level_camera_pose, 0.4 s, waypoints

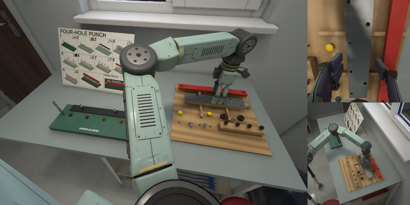R 294 434 458, 0 100 0, 17 0 99, 70. Base. Camera 505, 0 73 69, 100 0 0
R574609365500600500517500599070 B500500500

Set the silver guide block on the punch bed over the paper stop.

R573616364500600500517500599070
